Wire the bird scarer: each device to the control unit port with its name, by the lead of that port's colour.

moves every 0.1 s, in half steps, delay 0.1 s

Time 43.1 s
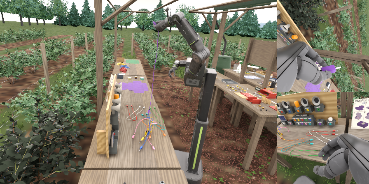C520 R613637774515566426402517496021t512523605i518556605m503557605r490557602l477558592e697597779 L530495604466488593564425514002t513472604i514452605m505462552r492463547l482465543e608540559

L503500498t505479492
hold
hold
hold
hold
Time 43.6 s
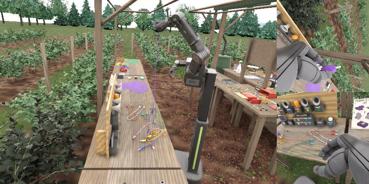C520 R613637774515566426402517496021t512523605i518556605m503557605r490557602l477558592e697597779 L530495604466488593564425514002t514472605i514452605m505462552r492463547l482465543e608540559

hold
hold
hold
hold
hold
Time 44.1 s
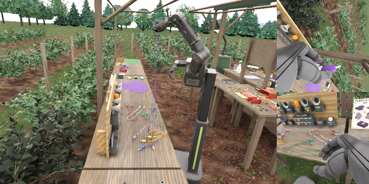C520 R613637774515566426402517496021t512523605i518556605m503557605r490557602l477558592e697597779 L530495604466488593564425514002t515472605i514452605m505462552r492463547l482465543e608540559

hold
hold
hold
hold
Lt502479492
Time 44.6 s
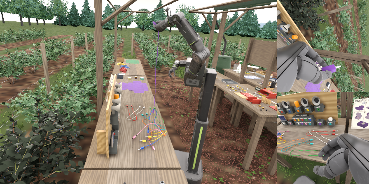C520 R613637774515566426402517496021t512523605i518556605m503557605r490557602l477558592e697597779 L530495604466488593564425514002t515472605i514452605m505462552r492463547l482465543e608540559

hold
hold
hold
hold
hold
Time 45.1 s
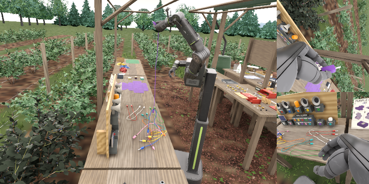C520 R613637774515566426402517496021t512523605i518556605m503557605r490557602l477558592e697597779 L530495604466488593564425514002t513472605i514452606m505462552r492463547l482465543e608540559

hold
hold
hold
hold
hold
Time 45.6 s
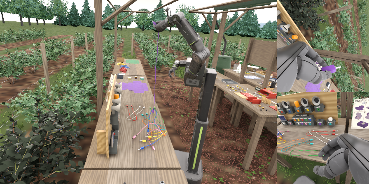C520 R613637774515566426402517496021t512523605i518556605m503557605r490557602l477558592e697597779 L530495604466488593564425514002t513472605i514452606m505462552r492463547l482465543e608540559

hold
hold
hold
hold
hold
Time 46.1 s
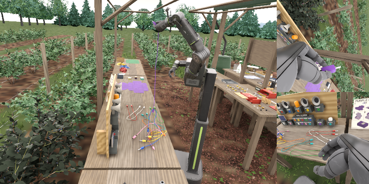C520 R613637774515566426402517496021t512523605i518556605m503557605r490557602l477558592e697597779 L530495604466488593564425514002t513472605i514452606m505462552r492463547l482465543e608540559

hold
hold
hold
hold
hold
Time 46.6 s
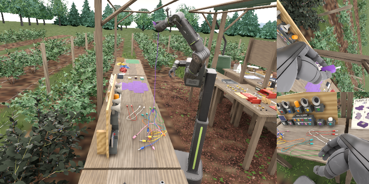C520 R613637774515566426402517496021t512523605i518556605m503557605r490557602l477558592e697597779 L530495604466488593564425514002t513472605i514452606m505462552r492463547l482465543e608540559

hold
hold
hold
hold
Lt504479491
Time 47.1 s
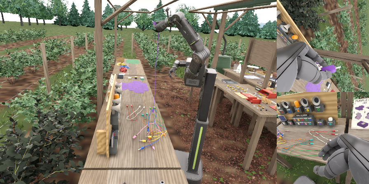C520 R613637774515566426402517496021t512523605i518556605m503557605r490557602l477558592e697597779 L530495604466488593564425514002t513472605i514452606m505462552r492463547l482465543e608540559

hold
hold
hold
hold
hold
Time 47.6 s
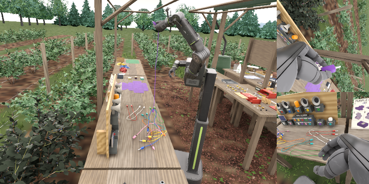C520 R613637774515566426402517496021t512523605i518556605m503557605r490557602l477558592e697597779 L530495604466488593564425514002t514472604i514452606m505462552r492463547l482465543e608540559

L503508510
L505520524
L507538542
L506550558
L506560575
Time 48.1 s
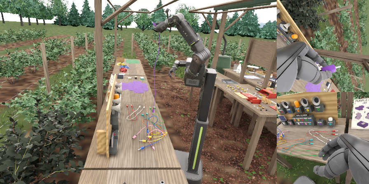C520 R613637774515566426402517496021t512523605i518556605m503557605r490557602l477558592e697597779 L530498608466488593565425514002t514472604i514452606m505462552r492463547l482465543e610543557

L507562590e500520487
L505556604e498506497
L504546612
L499532618
L496518621
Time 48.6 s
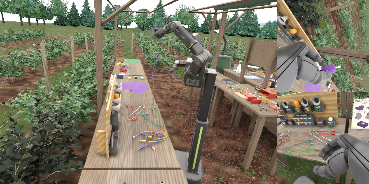C520 R613637774515566426402517496021t512523605i518556605m503557605r490557602l477558592e697597779 L531509627466488593564425514002t514472604i514452606m505462552r492463547l482465543e610543557

L491502622e485438554
L487486620e473436560
L483476608e460446560
L483472593e459454558
L484474572e460468547
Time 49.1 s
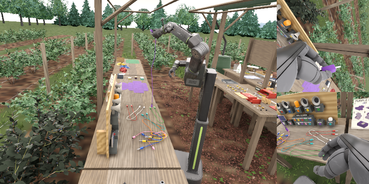C520 R613637775515566426402517496021t512523605i518556605m503557605r490557602l477558592e697597779 L529508650466489593564425515002t514472604i514452606m505462552r492463547l482465543e605531568

L488476551e465478536
L494484529e476488521
Le486496511
L501496502
Lt502483494i502518492
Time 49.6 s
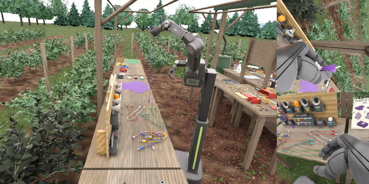C520 R613637775515566426402517496021t512523605i518556605m503557605r490557602l477558592e697597779 L526505659466489593564425514002t514472604i514452606m505462552r492463547l482465543e601529573

Lt502489497i501512495
Lt501491497i500510496
Lt502490497
hold
L502498496
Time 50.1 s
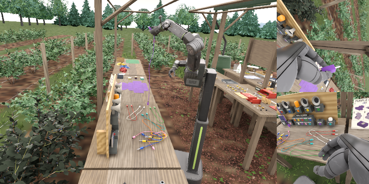C520 R613637775515566426402517496021t512523605i518556605m503557605r490557602l477558592e697597779 L526505659466489593564425514003t514472604i513452605m505462552r492463547l482465543e600529573

hold
hold
hold
hold
hold
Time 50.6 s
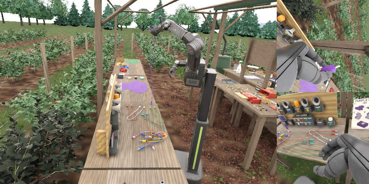C520 R613637775515566426402517496021t512523605i518556605m503557605r490557602l477558592e697597779 L526505659466489593564425514003t514473604i513452605m505462552r492463547l482465543e600529573

hold
hold
hold
hold
Lt501490497
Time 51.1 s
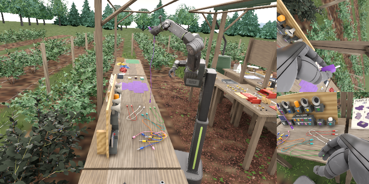C520 R613637775515566426402517496021t512523605i518556605m503557605r490557602l477558592e697597779 L526505659466489593564425514003t514473604i513452605m505462552r492463547l482465543e600529573

hold
hold
hold
hold
hold
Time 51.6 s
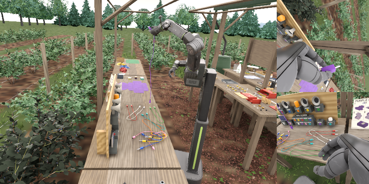C520 R613637775515566426402517496021t512523605i518556605m503557605r490557602l477558592e697597779 L526505659466489593564425514003t514473604i513452605m505462552r492463547l482465543e600529573

Lt500490497
hold
hold
hold
hold
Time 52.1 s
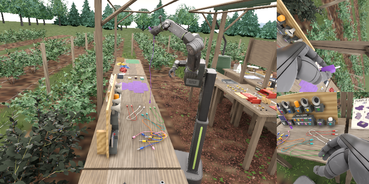C520 R613637775515566426402517496021t512523605i518556605m503557605r490557602l477558592e697597779 L526505659466489593564425514003t513472604i513452605m505462552r492463547l482465543e600529573

hold
hold
hold
hold
hold
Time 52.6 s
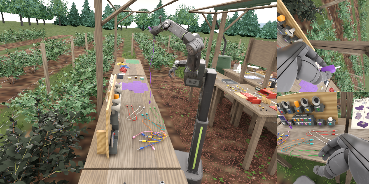C520 R613637775515566426402517496021t512523605i518556605m503557605r490557602l477558592e697597779 L526505659466489593564425514003t513472604i513452605m505462552r492463547l482465543e600529573

hold
hold
hold
hold
hold
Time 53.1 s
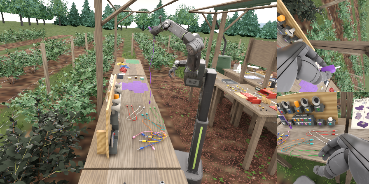C520 R613637775515566426402517496021t512523605i518556605m503557605r490557602l477558592e697597779 L526505659466489593564425514003t513472604i513452605m505462552r492463547l482465543e600529573

hold
hold
hold
hold
hold
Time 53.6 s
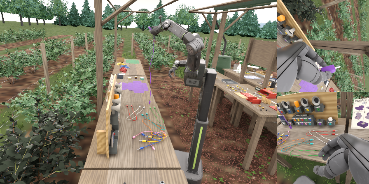C520 R613637775515566426402517496021t512523605i518556605m503557605r490557602l477558592e697597779 L526505659466489593564425514003t513472604i513452605m505462552r492463547l482465543e600529573

hold
hold
hold
hold
hold
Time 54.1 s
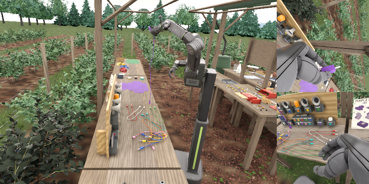C520 R613637775515566426402517496021t512523605i518556605m503557605r490557602l477558592e697597779 L526505659466489593564425514003t513472604i513452605m505462552r492463547l482465543e600529573

hold
hold
hold
L502500496
R502506499e500508500 L502508496e500508500
R502520499e500520500 L502520496e500520500
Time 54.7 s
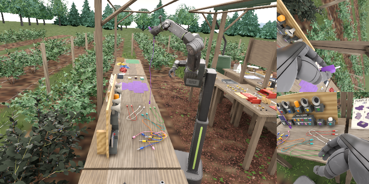C520 R613637775515566426402517496021t512523605i518556605m503557605r490557602l477558592e697597779 L526505659466489593564425514003t513472604i513452605m505462552r492463547l482465543e600529573

R500536497e500538500 L502536496e500536500
R500552497e500548500 L503550498e499550498
R500564497e498556501 L502564499e499558496
R502564499e500556500 L502564499e500560497
R502564499e500558500 L500564497e500560497
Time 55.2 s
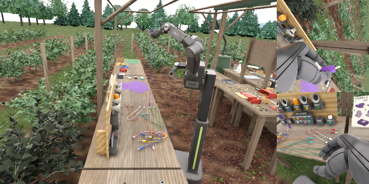C520 R613646775515566426402517496021t512523605i518556605m503557605r490557602l477558592e697606779 L526514659466489593564425514003t513472604i513452605m505462552r492463547l482465543e600538572

R502560499e500558500 L502560496e502558499
R503558498e500558500 L502558496e502558499
R500556497e500558500 L502558496e500558500
R500556497e500558500 L502556496e500558500
R500554497e500558500 L502556496e500558500
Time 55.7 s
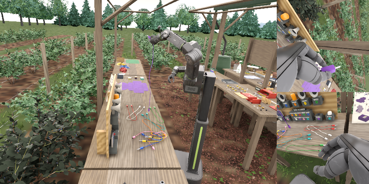C520 R613658775515566426402517496021t512523605i518556605m503557605r490557602l477558592e696617780 L526526659466489593564425514003t513472604i513452605m505462552r492463547l482465543e601550572

R502554499e500558500 L502554499e498556501
R502554499e500556500 L502554499e500556500
R502554499e500556500 L502554499e498556501
R502554499e500556500 L503554498e500556500
R502552499e500556500 L502554496e500556500
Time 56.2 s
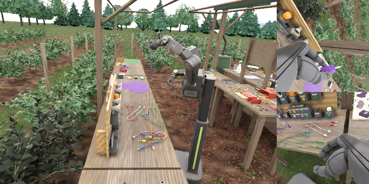C520 R613669775515566426402517496021t512523605i518556605m503557605r490557602l477558592e697628780 L526537659466489593564425514003t513472604i513452605m505462552r492463547l482465543e601561572

R500546497e502556499 L502546496e500554503
R500532497e502546499 L502534496e499544506
R502518496
hold
R502502499 Lt500490497
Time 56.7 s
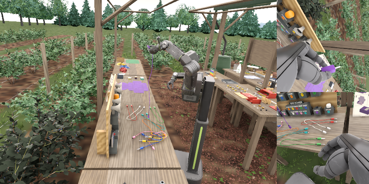C520 R613676775515566426402517496021t512523605i518556605m503557605r490557602l477558592e697636779 L526544659466489593564425514003t513472604i513452605m505462552r492463547l482465543e600568573

hold
hold
hold
hold
hold
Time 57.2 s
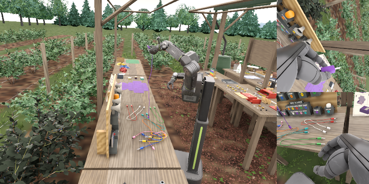C520 R613677775515566426402517496021t512523605i518556605m503557605r490557602l477558592e697636779 L526544659466489593564425514003t512472604i513452605m505462552r492463547l482465543e600568573

hold
hold
hold
L494506485502498499500
L486514471503498498500
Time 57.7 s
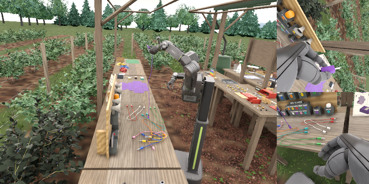C520 R613677775515566426402517496021t512523605i518556605m503557605r490557602l477558592e697636779 L526544659466489593564425514003t512472604i513452605m505462552r492463547l482465543e600569573

L475526454505496496500
L468534437508494494500
L458550421510492493500
L457566412511492492500
L461590409510494490500
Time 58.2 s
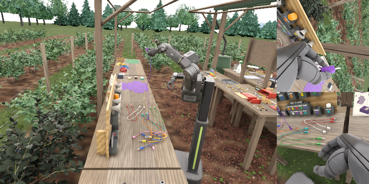C520 R613677775515566426402517496021t512523605i518556605m503557605r490557602l477558592e697636779 L519552647462485591561422513003t512472604i513452605m505462552r492463547l482465543e599576565

L472612416508498491500t503490497
L484632429508502491500t503488496i502513495
L493646448507504492500t503486495i503515494
L499654466507506492500t502484494i503517493
L500658483505508494500t502482494i503518492
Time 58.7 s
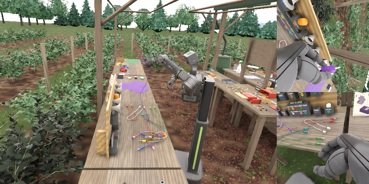C520 R613677775515566426402517496021t512523605i518556605m503557605r490557602l477558592e697636779 L516574633461482590557418508002t513472604i514452605m505462552r492463547l482465543e597599551

L496658505502512493500t503480493i503520491
L492658526502512493500t503479492i503521490
L485652546502512493500t504480492
L479646558502510493500t505480492
L476636568500508493500e461578524
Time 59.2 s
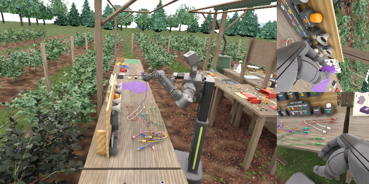C520 R613677774515566426402517496021t512523605i518556605m503557605r490557602l477558592e697636779 L514605636467481592554416502002t511471604i514452605m505462552r492463547l482465543e586632550

L475630576498506491500
L475626584497504490500
L472628589494502489500
L472630586493500488500
L475632584493498488500
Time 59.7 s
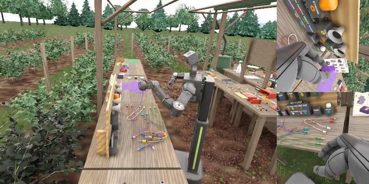C520 R613677775515566426402517496021t512523605i518556605m503557605r490557602l477558592e697636779 L508631652469484594548413501002t512471604i514452605m505462552r492463547l482465543e575649559

L480634577494496485500
L482636573492494483500
L483638570492490483500t506480492
L482640569493488480500e497608592
L480642567493486480500e515630616
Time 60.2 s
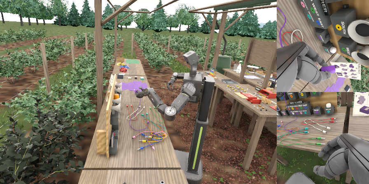C520 R613677775515566426402517496021t512523605i518556605m503557605r490557602l477558592e697636779 L503661669464492593538408507002t514471604i514452605m505462552r492463547l482465543e570667573

L479642566494484479500e533640638
L474644562494480479500e545628649
L470642557495478476500e546604648
L464642555496474475500t501480492e543580648
L456642555495472474500e534556642
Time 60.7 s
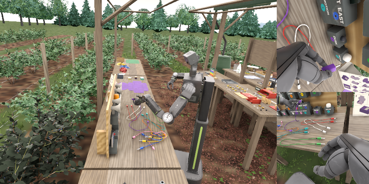C520 R613677775515566426402517496021t512523605i518556605m503557605r490557602l477558592e697636779 L497686680454500589526404513002t516472604i514452605m505462552r492463547l482465543e577690600

L450640553497468472500
L443636550497468472500
L440622543499466476500
L439606536499468478500
L444580525498472481500
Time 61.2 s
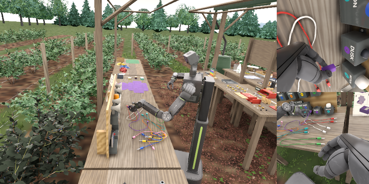C520 R613677775515566426402517496021t512523605i518556605m503557605r490557602l477558592e697636779 L486712691438510578506402517002t515471604i514452605m505462552r492463547l482465543e577693624

L451554514499478486500
L458528504500484490500
L465510496t500480492
L475500494
L484496492t499486495i502516494
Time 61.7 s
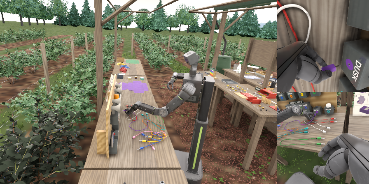C520 R613677775515566426402517496021t512523605i518556605m503557605r490557602l477558592e697636779 L476721694431515570496402518002t515471604i514452605m505462552r492463547l482465543e571688632

L492496493t499491497i501511496
hold
hold
hold
L493498498501500502500
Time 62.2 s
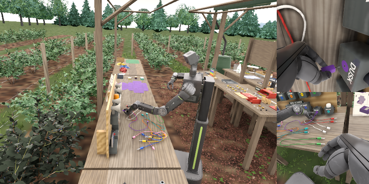C520 R613677775515566426402517496021t512523605i518556605m503557605r490557602l477558592e697636779 L475721693430516570496402518003t513472604i513452606m505462552r492463547l482465543e570687632

L486496498500500503500
L484496499
L487498500
L490500500
L493500500
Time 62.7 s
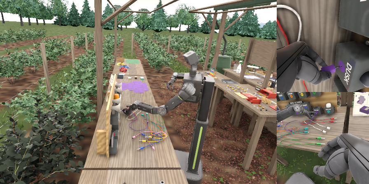C520 R613677775515566426402517496021t512523605i518556605m503557605r490557602l477558592e697636779 L472721693430515570497402518003t513472604i513452606m505462552r492463547l482465543e568685633

L494500499
L493500498
L492498496502500499500
hold
L495496496
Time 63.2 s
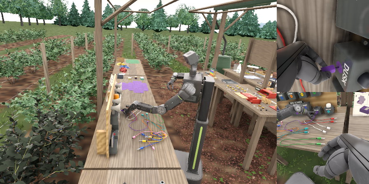C520 R613677775515566426402517496021t512523605i518556605m503557605r490557602l477558592e697636779 L471721693430515570496402518003t513472604i513452606m505462552r492463547l482465543e567684634

Lt501489497
Lt501487496i502514495
Lt502485495i503516494
Lt502483494i503518493
Lt502481493i504520491
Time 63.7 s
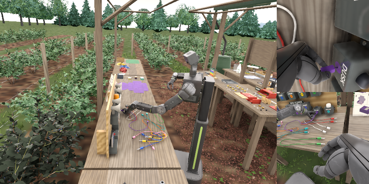C520 R613677775515566426402517496021t512523605i518556605m503557605r490557602l477558592e697636779 L470721693430515570496402517002t513472604i514451606m505462552r492463547l482465543e567683634

L500498497500498500500t502479492i503522490
hold
Lt502482494i503519492
L502498499500500500500t501488496i502513495
L499498498500500497500t501487496
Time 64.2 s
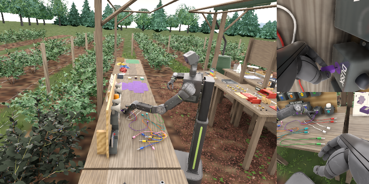C520 R613677775515566426402517496021t512523605i518556605m503557605r490557602l477558592e697636779 L470721693430515569496402517002t512471604i514452606m505462552r492463547l482465543e567683634

L496498498501500494500i502515495
L492496499501498492500
L489496498501498492500t502483494i503518493
L487494500500498490500t503481493i504520491
L484494499500498490500t504478491i505523489
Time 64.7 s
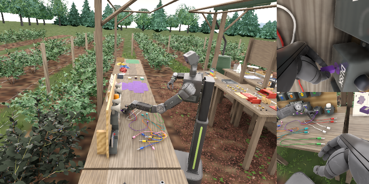C520 R613677775515566426402517496021t512523605i518556605m503557605r490557602l477558592e697636779 L469721693430518569491402517002t511471604i513451606m505462552r492463547l482465543e564681636

L483494500502498489500t505476490i505525488
L482494499502498489500t506473488i506527486
L482494499500498490500t506473487i506529484
L480496497500498493500
L483498498501498494500
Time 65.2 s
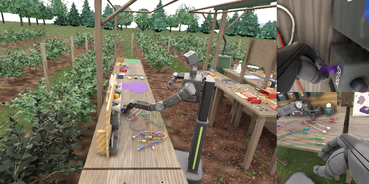C520 R613677775515566426402517496021t512523605i518556605m503557605r490557602l477558592e697636779 L467720693431523568484403517001t509470604i513452606m505462552r492463547l482465543e561676638

L483498498
Lt509474488
hold
Lt508474488
L487500500
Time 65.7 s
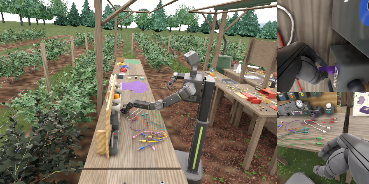C520 R614677775514566426402517496021t512523605i518556605m503557605r490557602l477558592e697636779 L466720693431525568481403516000t506469603i513451606m505462552r492463547l482465543e559674638

hold
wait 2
L502500499
L513500498t507480492i504523489
L513500498t502493498i501508497
Lt499500500i499500500
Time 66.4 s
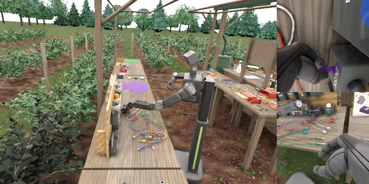C520 R613677775515566426402517496021t512523605i518556605m503557605r490557602l477558592e697636779 L467721693431525568482403516001t508470604i514451606m505462552r492463547l482465543e561677637

Lt498500500i499498500
Lt499500499i500497500
L506498498t499501499i500497500
Lt500505499i499494499m500500501r500501501l500500501
Lt503507500i499494499m500503503l500500502
